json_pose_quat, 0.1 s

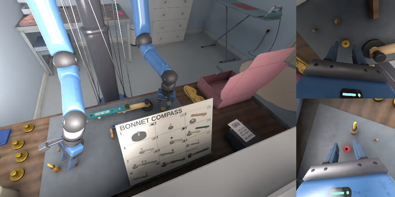R 544 -383 72, 15 -47 -87, -95 -31 0, 45. L 494 166 54, 0 0 -100, -67 -74 0, 45. Base. Camera 855 -206 689, -54 38 -75, 53 85 4
{"right": {"position": [0.544, -0.383, 0.072], "rotation": [0.152, 0.783, -0.567, 0.207], "gripper": 0.045}, "left": {"position": [0.494, 0.166, 0.054], "rotation": [0.001, -0.934, 0.358, 0.001], "gripper": 0.045}, "base": [0.000, 0.000, 0.000]}

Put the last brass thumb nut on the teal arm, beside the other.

{"right": {"position": [0.544, -0.383, 0.071], "rotation": [0.152, 0.781, -0.569, 0.208]}, "left": {"position": [0.493, 0.166, 0.054]}}
